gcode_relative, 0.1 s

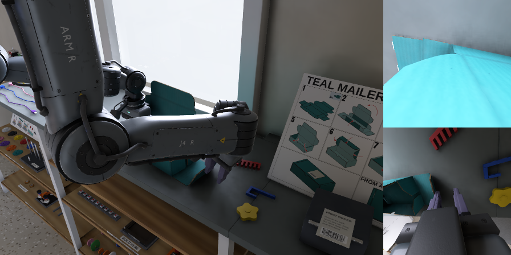R 369 -241 44, 12 25 -96, -7 -96 -26, 33. L 390 82 15, 1 -1 -100, -5 -100 1, 7. Base. Camera -153 -593 565, 66 54 -52, 63 -78 -2

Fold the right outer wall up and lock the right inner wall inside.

T1 G91 G1 X0.5 Y5.1 Z0.6 A3.1 B1.5 C0.9 S43.4
T2 G91 G1 X0.0 Y0.0 Z0.0 A0.0 B0.0 C0.0 S3.8
